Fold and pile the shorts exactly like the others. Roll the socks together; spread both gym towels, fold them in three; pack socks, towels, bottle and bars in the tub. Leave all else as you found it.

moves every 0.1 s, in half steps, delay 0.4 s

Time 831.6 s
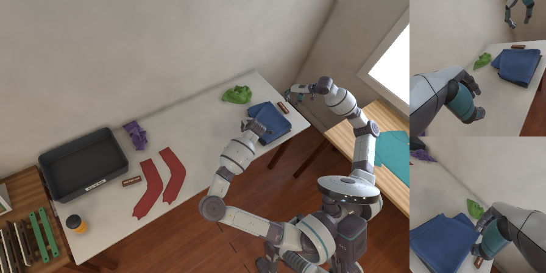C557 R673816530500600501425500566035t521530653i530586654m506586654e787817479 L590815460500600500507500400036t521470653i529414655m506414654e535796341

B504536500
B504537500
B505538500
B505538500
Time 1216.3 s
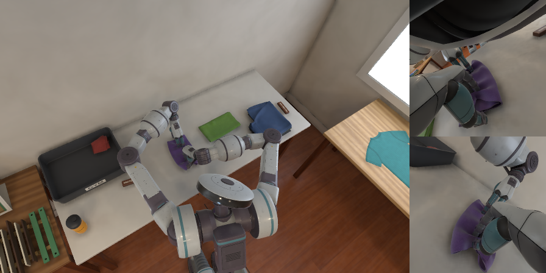C557 R506878447498600503445496584005t520541653i529565655m505568654e632829460 L485878483503600496449505586071t521489653i530399655m506397654e425822413

Rt504529489 L498500506i500509501m500507501
L496500505i500508501m500508501
L496502505i500505501m500507501
Rt504529490 L496502507i500503501m500504501
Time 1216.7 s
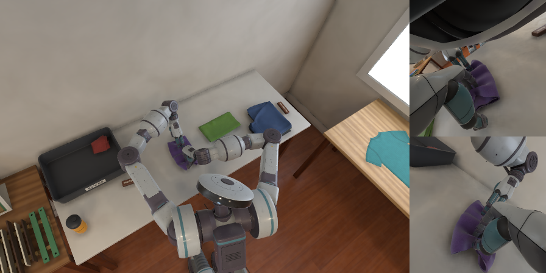C557 R506878447498600503445496584005t520541654i529565655m506567654e632829460 L484878484502600497449504586082t521489653i530386653m506387653e426822413

L496502507m500503500
Ri500482492m501491496 L498502506m500502500
L498502506i500501500
L496502507497500500500
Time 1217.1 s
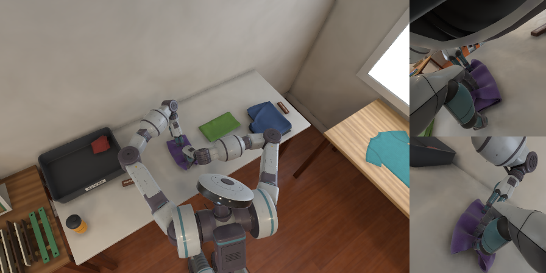C557 R506878447498600503445496584005t520541653i529565655m506567654e632829460 L484878485502600497449504586073t521488653i530395654m506395654e426822414

L496504507494500498500
L496506507495500496500
L496504507495500496500m499500500
L496504507494500498500m500499500e512498508
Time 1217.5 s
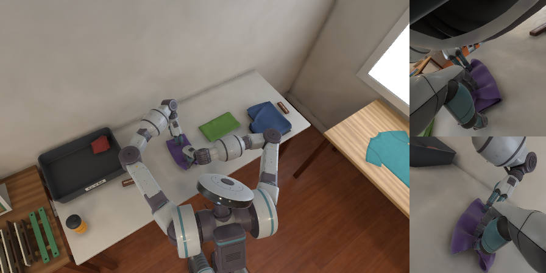C557 R506878447498600503445496584005t519541654i528565655m506567654e632829460 L483879486502600497449504586071t521488653i530396655m506397655e427822414

L496506507494500498500i500500499m500499500
L496504507496500499500
hold
L499504502500500500500
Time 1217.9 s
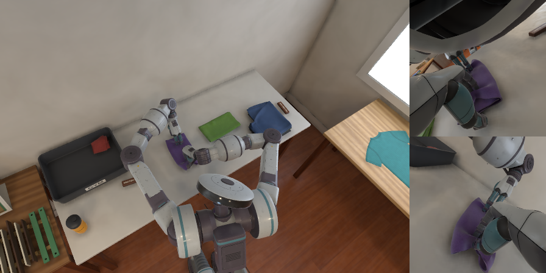C557 R506878447498600503445496584005t519541654i528565655m506567654e632829460 L482879487505600493449509586071t521488653i530397655m506397655e429823416

Li500499500
hold
Lt500501501i500500501
hold
